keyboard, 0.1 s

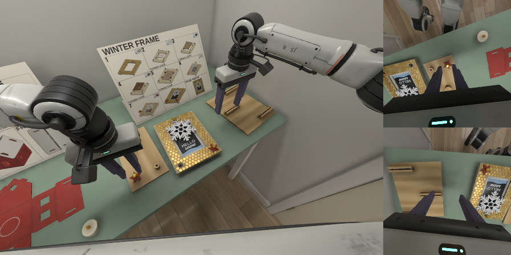R 139 391 411, 0 100 0, -88 0 -48, 80. L -174 401 158, 0 100 1, -92 1 -39, 32. Base. Head -4 52. Camera 1284, 0 79 62, 100 0 0

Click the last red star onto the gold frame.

L> a1 f4
